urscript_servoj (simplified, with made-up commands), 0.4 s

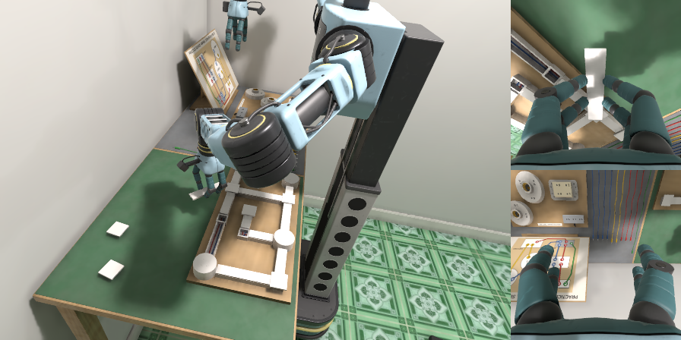R joints -17 128 26 121 -56 75 131, 390 -264 361, 0 0 -100, 0 100 0, 112, tips 19 -66 131, 19 66 131, -19 66 131, -19 -66 131. L joints 62 62 -95 121 -118 72 21, 353 218 76, 0 0 -100, 73 -69 0, 18, tips 19 16 130, 19 -18 131, -19 -18 131, -19 17 130. Torso joints 812. Base. Camera 183 839 658, 6 -79 -62, -98 -15 10
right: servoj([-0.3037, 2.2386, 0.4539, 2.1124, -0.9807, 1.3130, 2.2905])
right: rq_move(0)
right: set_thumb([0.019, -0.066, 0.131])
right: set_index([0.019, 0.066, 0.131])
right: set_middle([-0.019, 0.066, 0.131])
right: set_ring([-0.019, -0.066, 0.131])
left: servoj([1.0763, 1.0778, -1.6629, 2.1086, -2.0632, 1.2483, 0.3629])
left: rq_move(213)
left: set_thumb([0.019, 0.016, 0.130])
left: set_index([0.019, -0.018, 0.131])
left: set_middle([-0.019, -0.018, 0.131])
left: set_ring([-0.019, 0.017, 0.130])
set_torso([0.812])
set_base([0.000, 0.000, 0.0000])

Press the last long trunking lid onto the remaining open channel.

right: servoj([-0.3056, 2.2397, 0.4532, 2.1132, -0.9828, 1.3106, 2.2917])
left: servoj([1.0343, 1.3388, -1.6687, 2.1847, -2.0620, 1.1553, 0.5432])
left: rq_move(247)
left: set_thumb([0.019, -0.003, 0.121])
left: set_index([0.019, 0.016, 0.111])
left: set_middle([-0.019, 0.016, 0.111])
left: set_ring([-0.019, -0.015, 0.112])
set_base([0.000, 0.000, -0.0001])
